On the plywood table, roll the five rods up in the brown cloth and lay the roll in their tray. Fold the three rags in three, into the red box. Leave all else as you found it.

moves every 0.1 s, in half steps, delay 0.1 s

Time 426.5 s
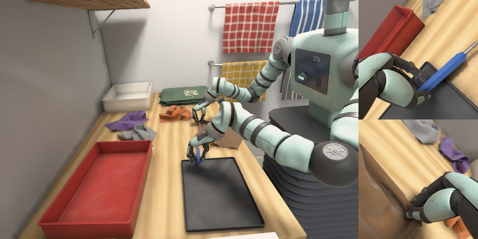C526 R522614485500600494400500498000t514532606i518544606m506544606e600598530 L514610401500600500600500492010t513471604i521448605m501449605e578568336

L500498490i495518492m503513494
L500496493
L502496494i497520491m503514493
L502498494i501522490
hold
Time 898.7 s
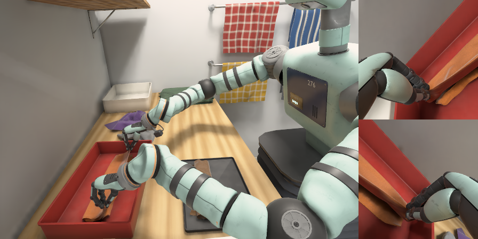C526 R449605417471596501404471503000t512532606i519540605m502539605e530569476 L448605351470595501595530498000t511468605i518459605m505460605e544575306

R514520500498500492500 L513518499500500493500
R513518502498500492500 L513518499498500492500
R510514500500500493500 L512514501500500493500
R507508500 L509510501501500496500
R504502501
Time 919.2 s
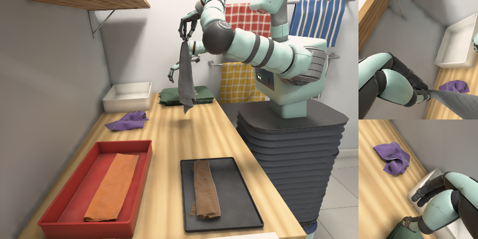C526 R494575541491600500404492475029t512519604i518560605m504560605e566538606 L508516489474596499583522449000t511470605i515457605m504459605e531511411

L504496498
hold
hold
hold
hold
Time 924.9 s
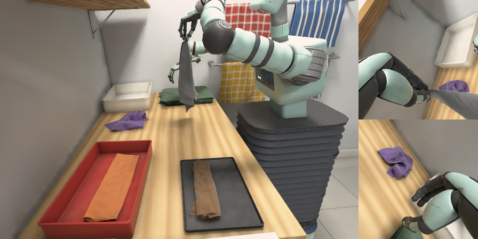C526 R495576539490600497406490468029t512519604i518560605m504560605e567538606 L508515489474596499583522449000t511470605i515457605m504459605e531511411

R507502483492474504500
R507502483491474506500
R506502480491474506500
R506504480492474504500
R506504480492474504500
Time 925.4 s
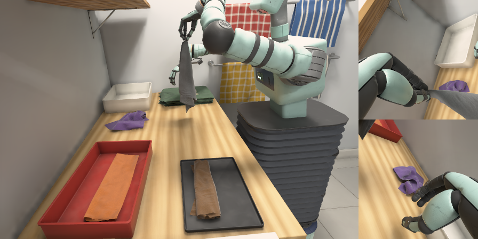C526 R496577534488598487417483447029t512519604i518560605m504560605e570541607 L508515489474596499583522449000t511470605i515457605m504459605e531511411

R505502482492474504500
R505502482492474504500
R506504480492474504500
R505504482492474504500
R506504480492474504500
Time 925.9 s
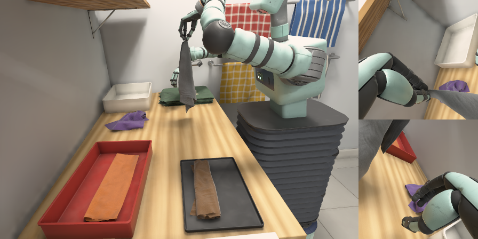C526 R497579529488596476434475429029t512519604i518560605m504560605e569546607 L508515489474596499583522449000t511470605i515457605m504459605e531511411

R506504480492474504500
R505502482492472504500
R506502480492472504500
R506504480492476504500
R505504486494480505500
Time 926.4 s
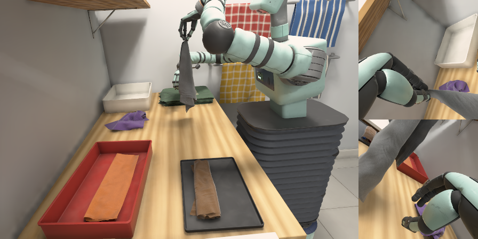C526 R498581523492594466455466417029t512519604i518560605m504560605e567555604 L508515489474596499583522449000t511470605i515457605m504459605e531511411

R504500491495486504500
R505498493
R502496497500498500500
hold
hold
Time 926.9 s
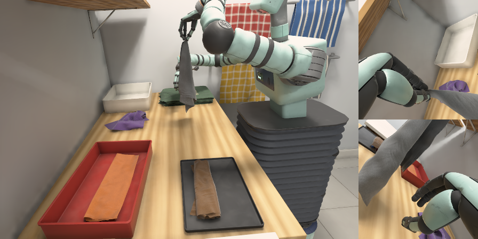C526 R498581522493593463464463415029t512519604i518560605m504560605e565560602 L508515489474596499583522449000t511470605i515457605m504459605e531511411

hold
L502498497502494501500
L502498497503488499500
L503498495504484501500
R504498498 L503498495506480502500
L503498495507478500500
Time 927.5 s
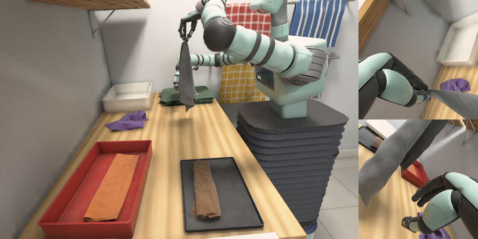C526 R498581522493593463463463415029t512519604i518560605m504560605e565560602 L508516489474596499587523456000t511470605i515457605m504459605e531509411

L502498494506478499500e505486506
L502498494504480501500
L502500497506480502500
L503498495507478500500
L503498495506478499500
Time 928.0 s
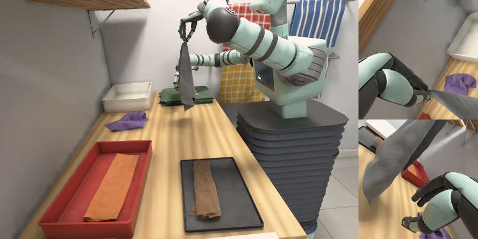C526 R498582522493593463463463415029t512519604i518560605m504560605e565560602 L508516488473596499594526476000t511470605i515457605m504459605e534503412

L503498495504478501500
L503498495506478502500
L502498494507478500500
L502498494507480500500
L503498495506480499500
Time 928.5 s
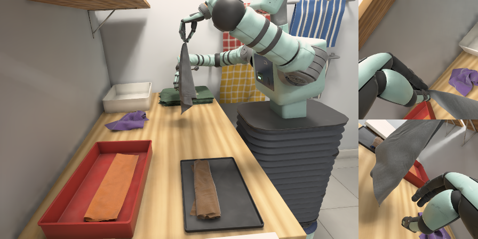C526 R498582522493593463463463415029t512519604i518560605m504560605e565560602 L508517487474596499596526499000t511470605i515457605m504459605e538495414

L503498495504478501500
L503498495506478502500
L503500495507478500500e507488515
L502500494506478499500
L502498494504480501500
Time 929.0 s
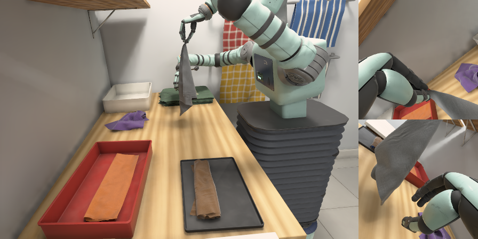C526 R498582522493593463463463415029t512519604i518560605m504560605e565560602 L508517486474597499594526521000t511470605i515457605m504459605e542489417

L503498495506480502500e519476515
L503500495506480502500
L503498495504484501500e517480514
L502496497503488499500
R501496498
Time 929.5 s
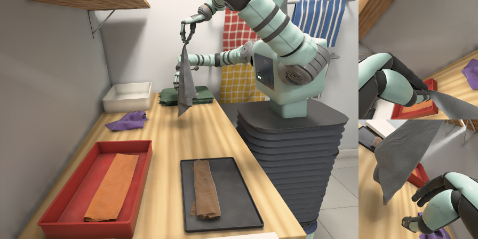C526 R498582522493593463463463415029t512519604i518560605m504560605e565560602 L508518485474596499589525539000t511470605i515457605m504459605e547482420

hold
hold
hold
hold
hold
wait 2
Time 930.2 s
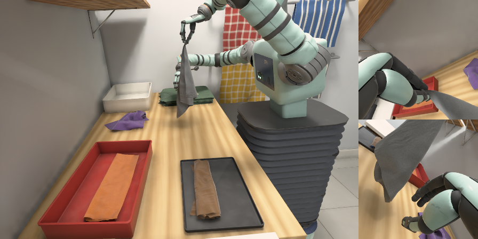C526 R498582522493593463463463415029t512519604i518560605m504560605e565560602 L508518485474597499588524541000t511470605i515457605m504459605e548481421

hold
hold
hold
hold
hold
